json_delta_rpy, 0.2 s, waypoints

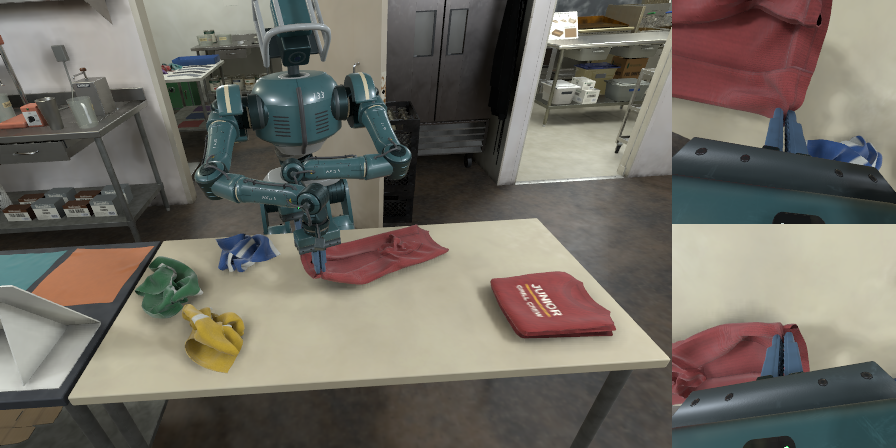R 528 -34 892, 1 0 -100, 16 -99 0, 4. L 380 -57 893, 17 3 -98, 16 -99 0, 5. Base. Camera 1316 -132 1524, -83 16 -53, 21 98 -5

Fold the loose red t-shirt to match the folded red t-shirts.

{"right": {"position": {"x": -3.4, "y": 14.8, "z": 27.3}, "rotation": {"roll": 0.0, "pitch": 0.1, "yaw": 0.0}, "grip": 0.00}, "left": {"position": {"x": -3.0, "y": 16.2, "z": 26.0}, "rotation": {"roll": 0.1, "pitch": 0.2, "yaw": 0.1}, "grip": 0.00}}
